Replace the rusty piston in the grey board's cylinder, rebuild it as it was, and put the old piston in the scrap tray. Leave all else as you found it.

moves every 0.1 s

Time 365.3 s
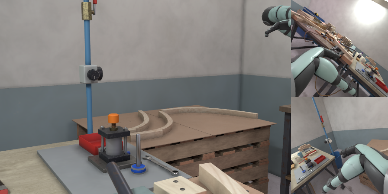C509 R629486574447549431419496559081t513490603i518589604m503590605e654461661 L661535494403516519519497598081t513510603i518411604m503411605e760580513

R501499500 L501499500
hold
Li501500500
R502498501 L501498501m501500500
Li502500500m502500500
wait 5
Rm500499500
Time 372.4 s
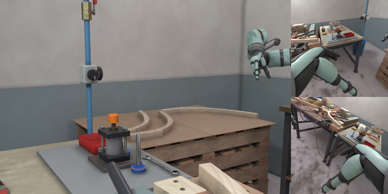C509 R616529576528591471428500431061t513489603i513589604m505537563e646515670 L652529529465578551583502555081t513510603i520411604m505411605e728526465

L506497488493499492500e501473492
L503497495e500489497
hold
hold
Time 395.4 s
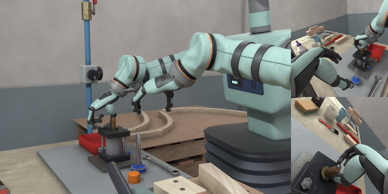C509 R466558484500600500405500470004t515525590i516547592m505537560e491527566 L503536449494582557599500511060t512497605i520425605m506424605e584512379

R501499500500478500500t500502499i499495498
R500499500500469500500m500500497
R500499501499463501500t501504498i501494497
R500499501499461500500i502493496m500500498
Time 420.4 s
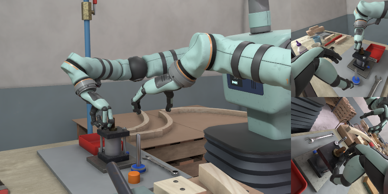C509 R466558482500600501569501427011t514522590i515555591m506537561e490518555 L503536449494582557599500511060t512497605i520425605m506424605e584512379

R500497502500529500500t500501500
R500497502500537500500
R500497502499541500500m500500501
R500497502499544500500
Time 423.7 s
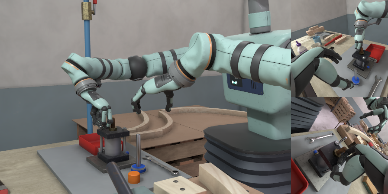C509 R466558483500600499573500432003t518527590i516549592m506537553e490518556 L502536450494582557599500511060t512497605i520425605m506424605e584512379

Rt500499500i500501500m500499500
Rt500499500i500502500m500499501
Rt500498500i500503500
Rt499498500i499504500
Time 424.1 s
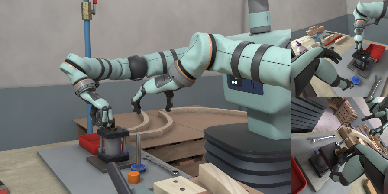C509 R466558483500600499575500434005t518525591i516549591m506536553e490517554 L503536450494582557599500511060t512497605i520425605m506424605e584512379

Rt499495500i499505500
Ri500505500
Rt499496500i500502500
Rt499501500i500502500m500500503
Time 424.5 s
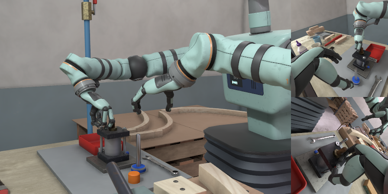C509 R466558482500600500575500434013t517520591i516555591m506537554e490517554 L503536449494582557599500511060t512497605i520425605m506424605e584512379

Rm500500504
Rt499503500m500500504
Rm500500503
Rt499501500
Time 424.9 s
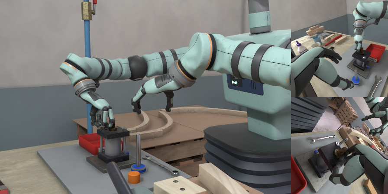C509 R466558483500600500575500434011t516522591i515556592m506536559e490517554 L503536449494582557599500511060t512497605i520425605m506424605e584512379

hold
R501499501500502500500
R500498501501514500500
R500497501501528500500
R500496502500538500500
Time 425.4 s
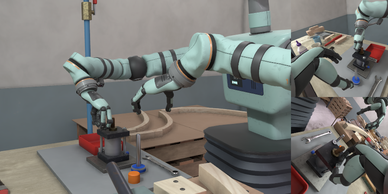C509 R466558482500600501559501419011t516522591i515556592m506536559e489518560 L503536449494582557599500511060t512497605i520425605m506424605e584512379

R500496503499543500500
R500498502499544500500i499500500m500500501
R500498501500544500500t499500500m500500502
R500499501500544500500m499500503
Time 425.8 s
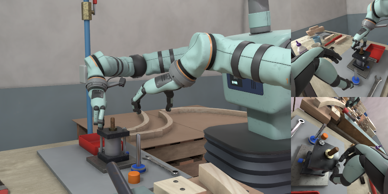C509 R466557483500600501497501400011t515523591i515556591m506536560e489516574 L503536450494582557599500511060t512497605i520425605m506424605e584512379

R501500501500544500500t499503500i500497500
R501500501499540500500t500505500i501495500
R500500502499534500500
R500500502500520500500i500495500
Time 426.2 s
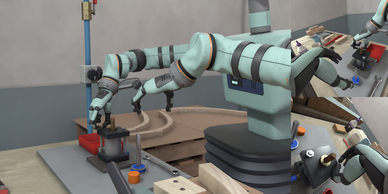C509 R466558483500600500442500419005t515526591i515552592m505536562e489511576 L503536449494582557599500511060t512497605i520425605m506424605e584512379

Rt499499500i500495500
R500498500500501500500t499497500i500495500
R500498500500499500500t500499499i500499499
R501499501500492500500t501505497i501497497m500500499
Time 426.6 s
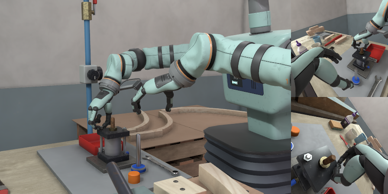C509 R465558483500600500437501422005t514525591i515549592m505536562e489511575 L502536449494582557599500511060t512497605i520425605m506424605e584512379

R502499501500484500500t501508496i501494495m500500497
R501498501500473500500t501508497i502492496
R501498501500465500500t501508497m500500497
R501498500499460500500i501491496m500500497
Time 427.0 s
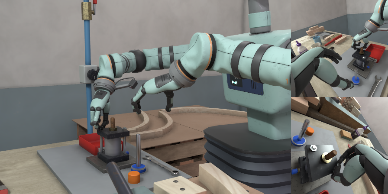C509 R465558483500600501471501404003t515527590i516548591m505536559e489512576 L503536450494582557599500511060t512497605i520425605m506424605e584512379

R501498500499458500500t501509497i501491496
R501499500499457500500t500509496m501500497
R501499500500457500500
R502499500500458500500
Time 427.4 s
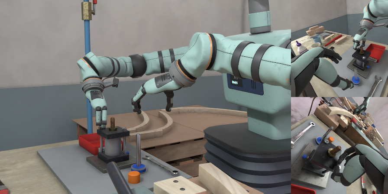C509 R466558483500600500534500406003t515527590i517548592m506536555e489517568 L503536450494582557599500511060t512497605i520425605m506424605e584512379

R502499499500461500500m500501498
R502499499500469500500
R502499500500478501500t500507497i500494496
R502499500501488501500t500503499i500498499m500499501
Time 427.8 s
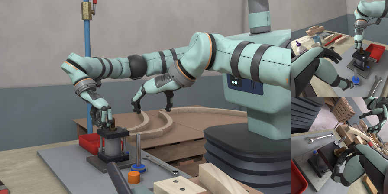C509 R466557483500600499573499432004t515526590i517547592m506537554e489516556 L503536450494582557599500511060t512497605i520425605m506424605e584512379

Rt500499500i500501500
Ri501502500
Rt499498500i500503500
Rt499498500i500503500
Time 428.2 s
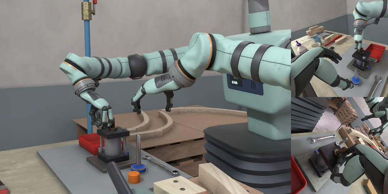C509 R466557483500600500575500434005t515524591i517548591m506536555e490516554 L502536450494582557599500511060t512497605i520425605m506424605e584512379

R501500501500500500500t499495500i499508500m500500501
Ri498509501m500500504
R502499501t499498500i498508501m500500505
Rt500502500i498503500m500500505
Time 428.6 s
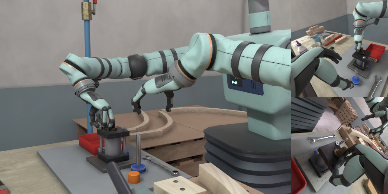C509 R466558482500600500575500434014t514520591i515557592m506536558e490516554 L503536449494582557599500511060t512497605i520425605m506424605e584512379

Ri499499500m500501504
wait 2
Rt500501500
hold
R501498501500501500500
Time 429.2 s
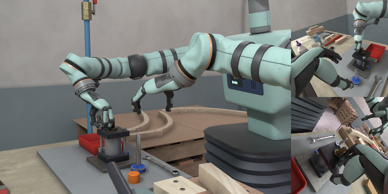C509 R466558482500600500575500434011t514523591i515556592m506537562e490516554 L503536449494582557599500511060t512497605i520425605m506424605e584512379

R500498501500508500500
R500497502500518500500
R500497502500529501500t500501499
R500496502500538501500
